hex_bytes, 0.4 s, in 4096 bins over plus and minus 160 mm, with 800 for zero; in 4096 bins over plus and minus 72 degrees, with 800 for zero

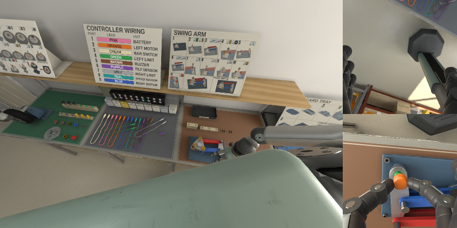R 341 756 171, -3 100 -1, -100 -3 -2, 15, tips 0 -16 144, 23 78 145, 0 17 146, -23 82 144. L -486 234 133, 0 100 0, 97 0 23, 126, tips 0 76 145, 23 -74 147, 0 -74 147, -23 -74 147. Base. Head -13 56. Camera 1636, 0 83 56, 100 0 0

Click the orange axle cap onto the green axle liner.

7FB7ED805800800800FE8800800800800800800800800800800800800800800800800800800000800800800800800800800800800800800800800800800800800
